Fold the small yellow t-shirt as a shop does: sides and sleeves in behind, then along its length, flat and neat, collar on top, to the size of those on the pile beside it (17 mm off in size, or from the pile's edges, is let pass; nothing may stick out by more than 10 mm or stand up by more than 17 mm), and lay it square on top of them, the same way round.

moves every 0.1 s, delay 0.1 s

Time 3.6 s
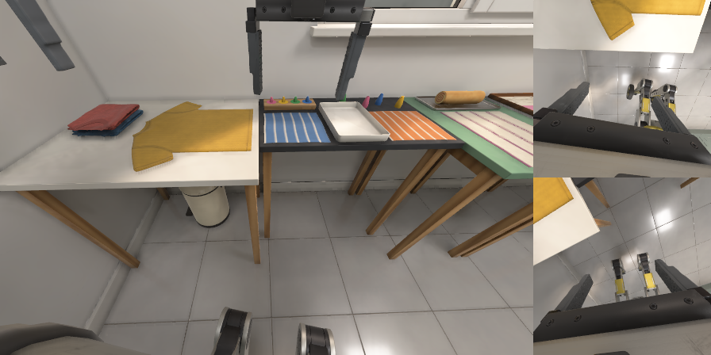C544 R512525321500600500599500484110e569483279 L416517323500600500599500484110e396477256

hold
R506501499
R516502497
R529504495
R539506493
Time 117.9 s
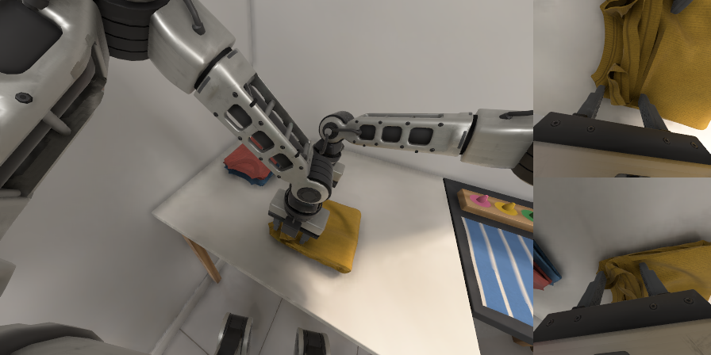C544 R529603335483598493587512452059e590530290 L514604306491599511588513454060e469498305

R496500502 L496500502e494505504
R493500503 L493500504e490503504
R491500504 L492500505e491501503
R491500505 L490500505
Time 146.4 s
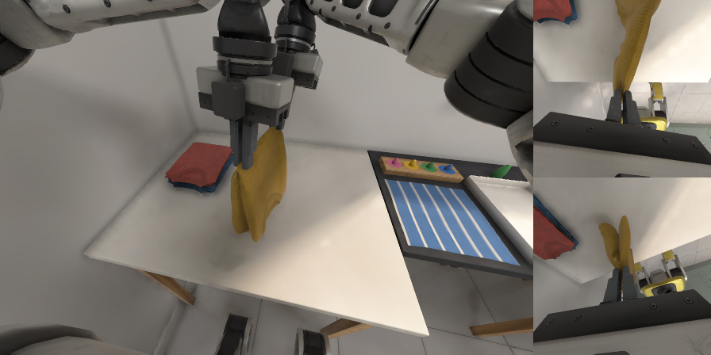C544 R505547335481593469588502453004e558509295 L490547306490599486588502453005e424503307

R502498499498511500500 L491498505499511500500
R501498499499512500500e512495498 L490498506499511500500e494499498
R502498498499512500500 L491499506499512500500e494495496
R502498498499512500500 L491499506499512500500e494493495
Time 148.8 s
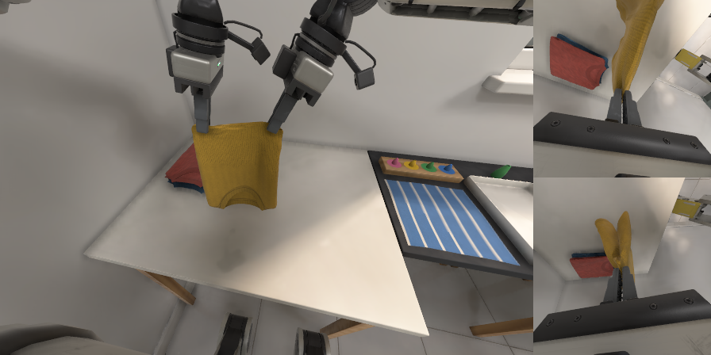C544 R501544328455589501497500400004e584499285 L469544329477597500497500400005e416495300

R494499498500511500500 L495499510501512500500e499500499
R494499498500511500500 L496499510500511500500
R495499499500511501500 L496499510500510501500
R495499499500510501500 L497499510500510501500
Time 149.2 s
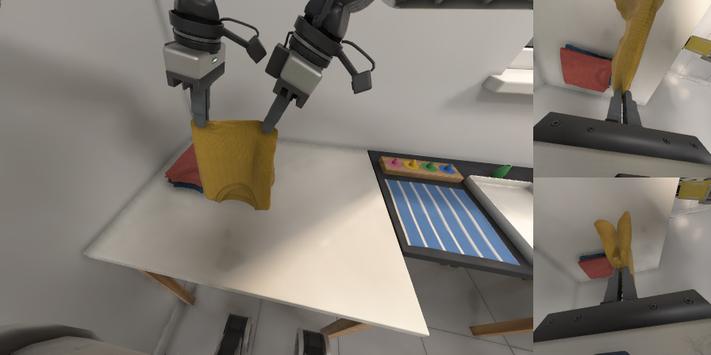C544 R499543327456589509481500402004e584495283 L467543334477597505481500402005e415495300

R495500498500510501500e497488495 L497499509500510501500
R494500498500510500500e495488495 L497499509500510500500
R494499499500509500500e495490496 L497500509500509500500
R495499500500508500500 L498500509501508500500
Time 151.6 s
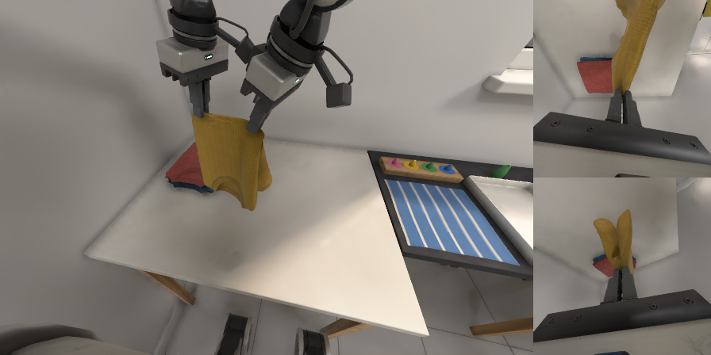C544 R493543327459589522452500412004e579487279 L465543342478597512452500412005e425476288

Le515486488
hold
hold
hold
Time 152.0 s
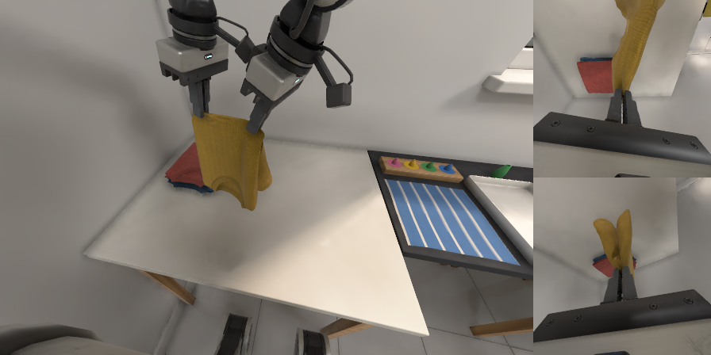C544 R493543327459589522452500412004e579487279 L465543342478597512452500412005e428473285

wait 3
B500500503
B500500514
B500500531
R498500500 L498500500 B500500548
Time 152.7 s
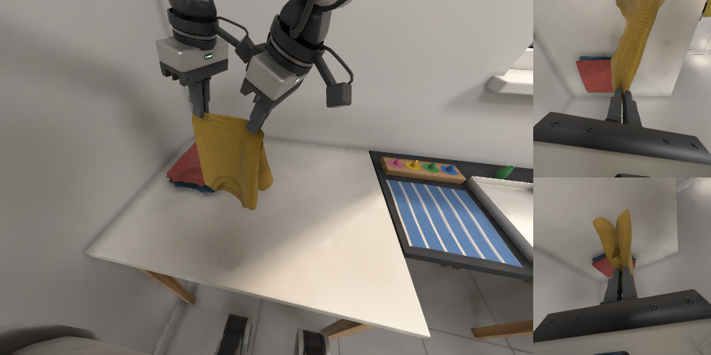C544 R493543327459589522452500412004e577487281 L465543342478597512452500412005e427473284

B500500559
B500500564
B500500563
B500500555
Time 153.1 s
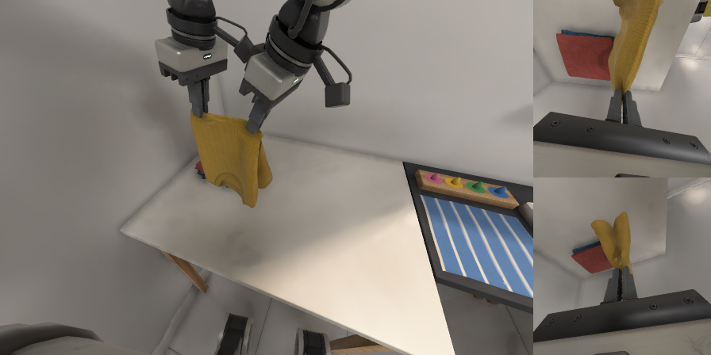C544 R493543327459589522452500412004e577487281 L464543342478597512452500412005e427473283

B500500541
B500500524
hold
R502500500 L502500500
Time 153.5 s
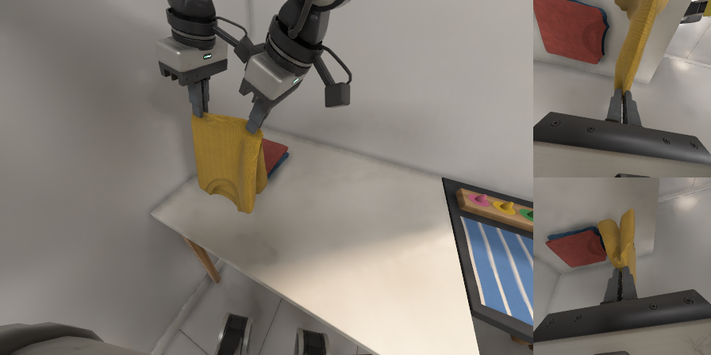C544 R493543327460589522452500412004e578487279 L465543342479597512452500412005e428473285

hold
hold
hold
hold
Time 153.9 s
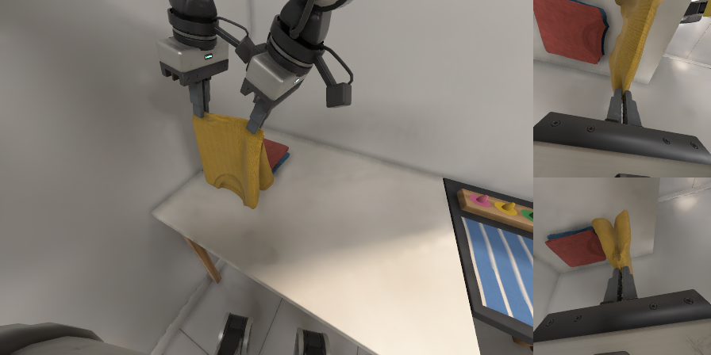C544 R494543327459589522452500412004e579487279 L465543342478597512452500412005e428473285

hold
hold
hold
hold
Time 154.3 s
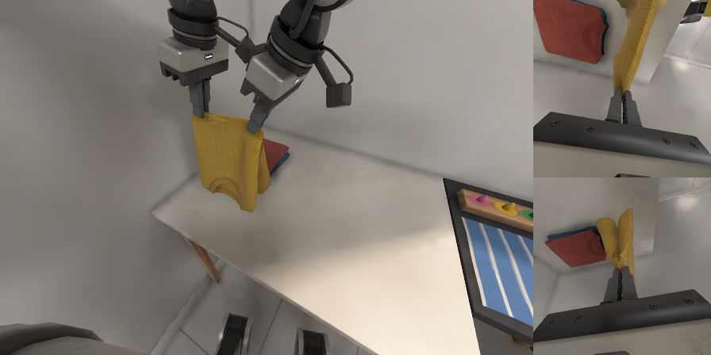C544 R493543327459589522452500412004e579487279 L465543342478597512452500412005e428473285

hold
hold
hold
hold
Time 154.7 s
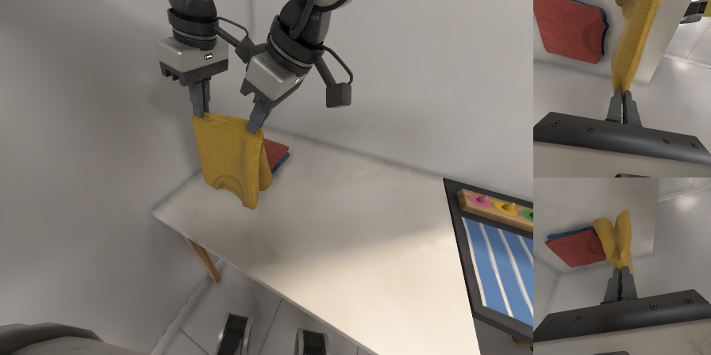C544 R493543327459589522452500412004e579487279 L465543342478597512452500412005e428473285

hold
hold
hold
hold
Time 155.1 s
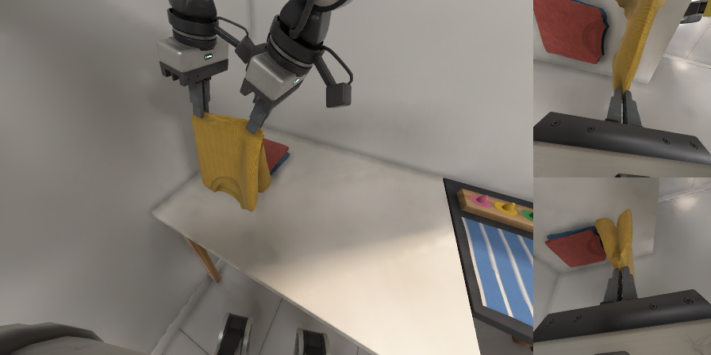C544 R493543327459589522452500412004e579487279 L465543342478597512452500412005e428473285

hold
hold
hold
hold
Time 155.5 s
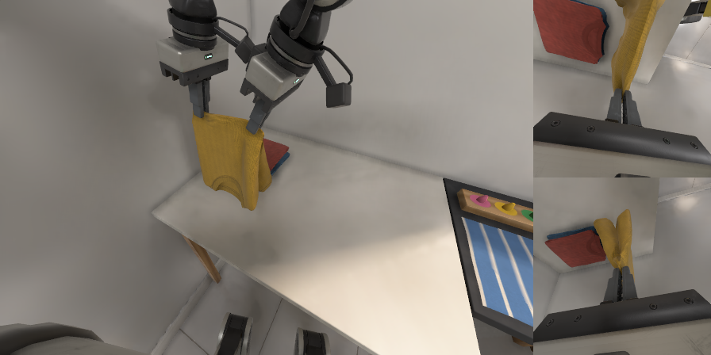C544 R493543327459589522452500412004e579487279 L465543342478597512452500412005e428473285

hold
R497500502 L497500502
R494500503 L494501503e493505503
R492501504 L491502505e489507505
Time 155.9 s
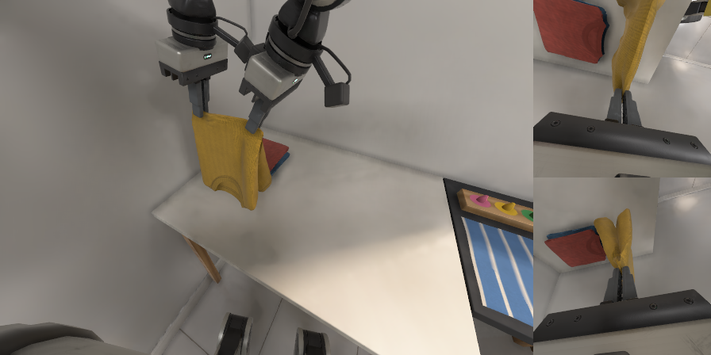C544 R492543327459589522452500412004e577487280 L464543343478597512452500412005e427473286

R492502505 L491502505e490507505
R491503505 L491502505e491507504
R491503505501500501500 L491503505501500501500e491507504
R491503505 L491504505e491507505
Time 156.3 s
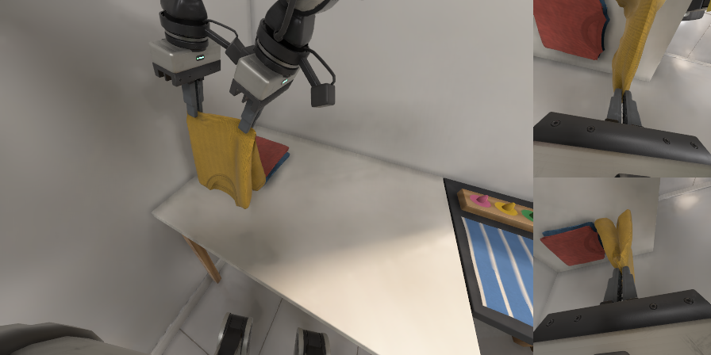C544 R488544329459588522452500412004e574488282 L460544345478597512452500412005e423477287

R492505505 L492505505e492508505
R493506504 L493506505e492509505
R494507504 L494507504e493508505
R495507504 L495508504e494508505
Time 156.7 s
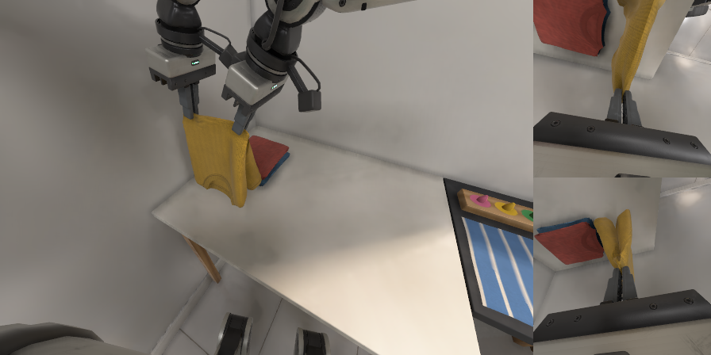C544 R485547331459588523452500412004e571489284 L457547347478597512452500412005e419480290

R496509504 L496510504e494509506
R497512504 L496513504e493512508
R498514504 L498514504e493514509
R499514505 L499513505e495514509
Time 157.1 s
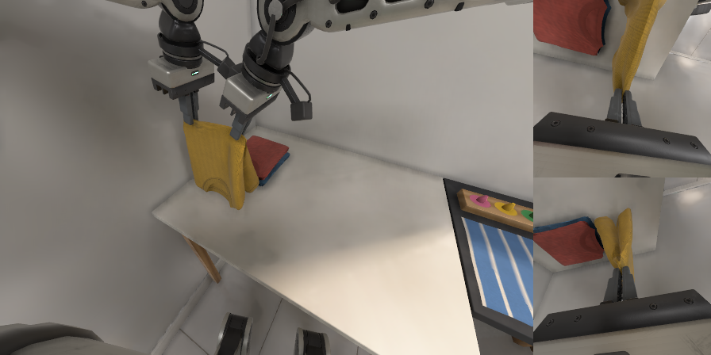C544 R484551333459588523452500412004e569491286 L455552349478597512452500412005e416485293

R501512506 L501511505e498511508
R503509506 L502509507e501509508
R504506508 L504507509e503509509
R505504511 L505505511e504511511
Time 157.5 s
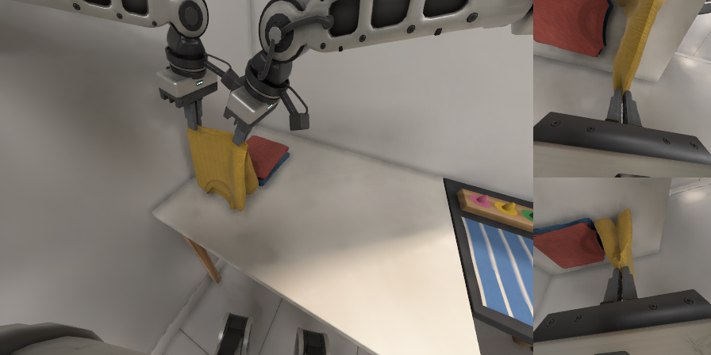C544 R485556336459588523452500412004e569494287 L456556352478597512452500412005e417489297

R507504513 L506504512e505513512
R507504514 L507504513e506514512
R508503514 L508503514e507514512
R507503513 L507503514
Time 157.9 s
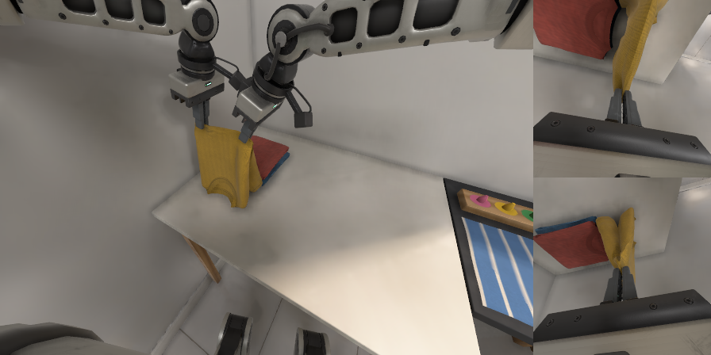C544 R488557342459588523452500412004e569497289 L459557357478597512452500412005e419495302

R507503512 L506503513
R506503511 L506503512
R506502512 L506502511
R506501511 L506502511
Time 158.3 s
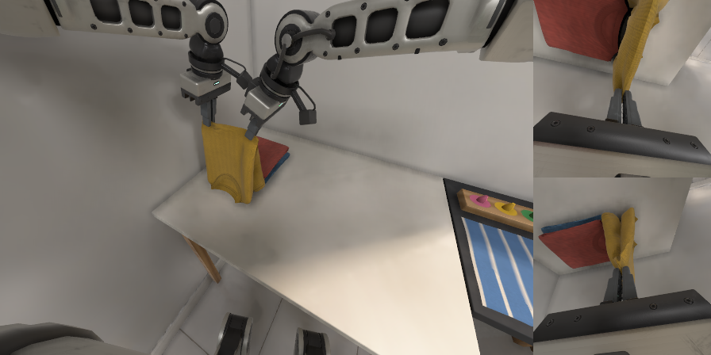C544 R490559347459588523452500412004e569500290 L462559363478597512452500412005e423498305

R505502510 L506502511
R505502510 L505502510
R505501510 L505502510
R505501509 L505501509
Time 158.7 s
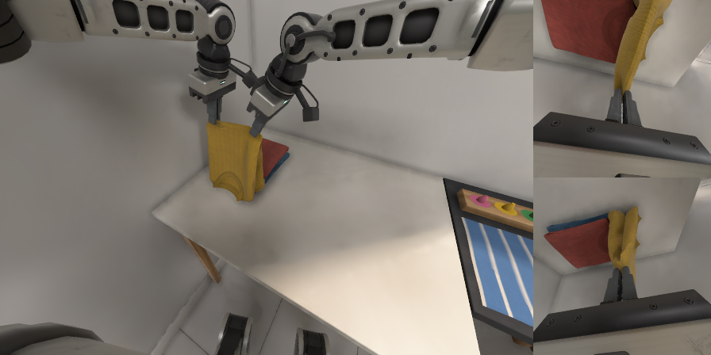C544 R493559351459588523452500412004e569503292 L464560367478597512452500412005e428500307

R505501509 L504501509
R504501508 L504501508
R504500508 L504500508
R503500507 L504500507
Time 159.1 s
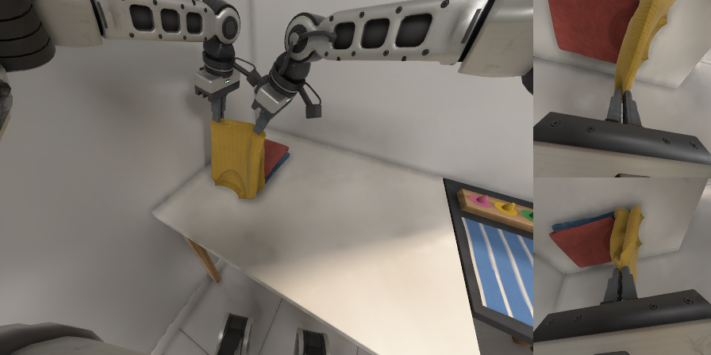C544 R494560355459588523452500412004e569505292 L466560371478597512452500412005e432501309

R503500506 L503500506
hold
R501500501
L500500500
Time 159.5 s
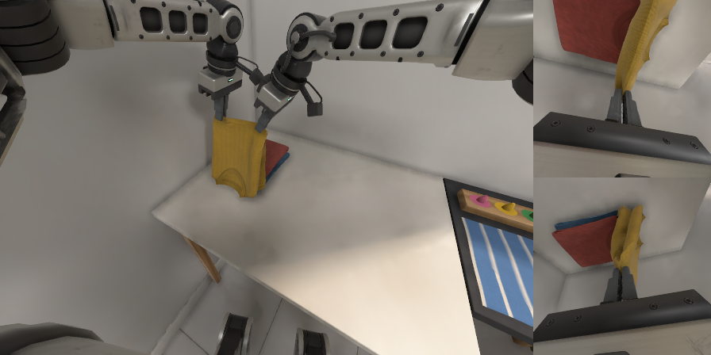C544 R495560357459588523452500412004e568505293 L466560372478597512452500412005e433502310

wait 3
R502502503 L501502503
R503504505 L503505505
R504506507 L504507507500500501500
R504506508 L504507508
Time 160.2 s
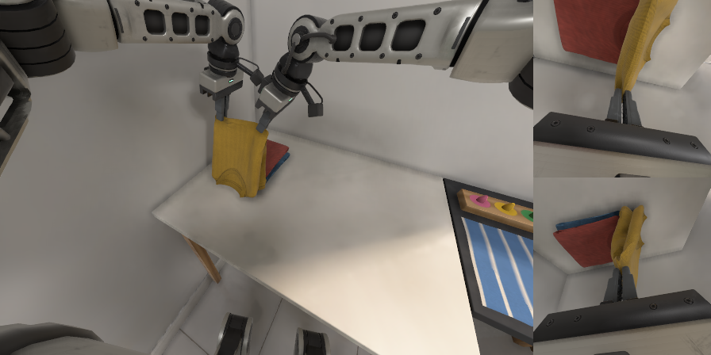C544 R496561358459588523452500412004e568507293 L467561374478597512452500412005e436504311

R505508509 L505507509501500501500
R506509510 L505508510
R506509510 L506509511
R505509511501500501500 L506510511
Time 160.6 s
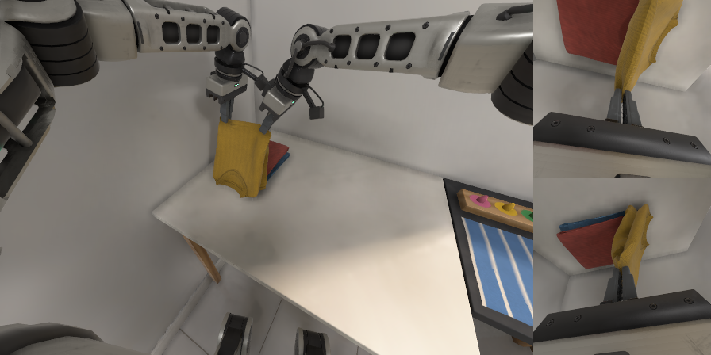C544 R498564362459588523452500412004e567511295 L469565378476596513452500412005e441507313

R505510511 L506510511
R506511511 L505510511501500501500
R506511511 L506511511
R506511510501500499500 L506511511501500500500
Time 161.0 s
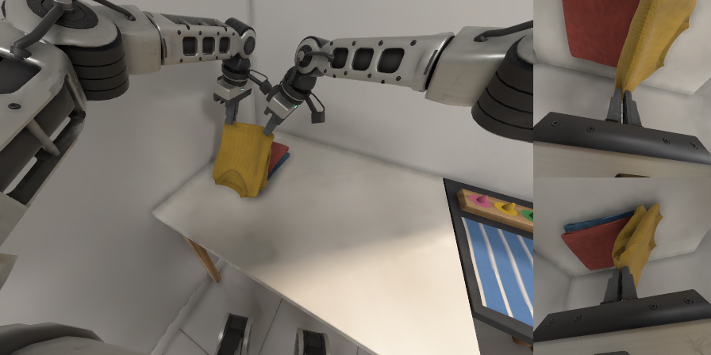C544 R501569367458588523452500412004e566515296 L472569382476596513452500412005e448513314

R506511510 L506511511502500499500
R506511510502500499500 L505511510503500498500
R505510510503500498500 L505511509503500498500
R505510509503500498500 L504510509503500498500
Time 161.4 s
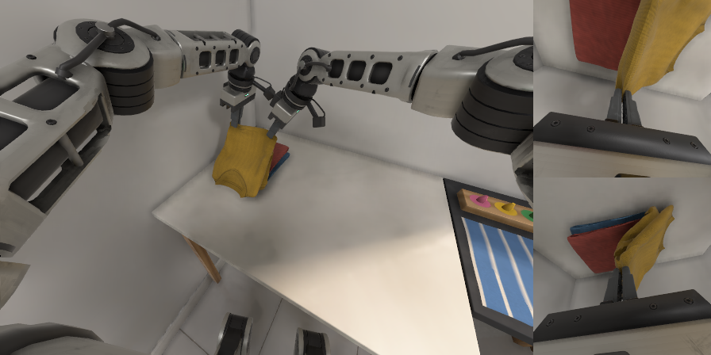C544 R503574371459588525452503412004e564519297 L474574387478596516452503412005e452517315

R504509508503500498500 L504509508503500499500
R504508507504500498500 L504508508503500499500
R504507506 L504508506503500499500
R503506505502500499500 L503506505503500498500
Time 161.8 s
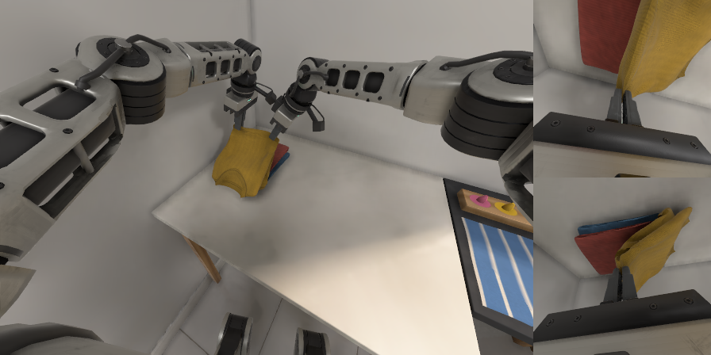C544 R505577374462588529452508413004e563521297 L476578390479596520452508413005e454521315

R501504503 L501504503
R500501501
hold
hold
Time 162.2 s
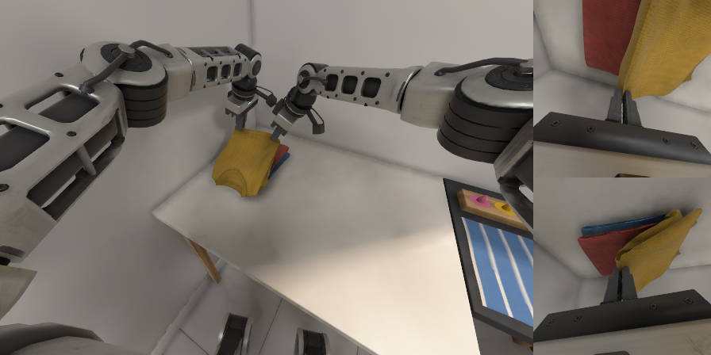C544 R505579376462587530452510413004e563522298 L477579391481596522452510413005e454521316

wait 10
R500500499
R500500497 L500500498e498494499 B502500500
R500500495 L499500495 B505500500
R499500493 L498499493 B508500500
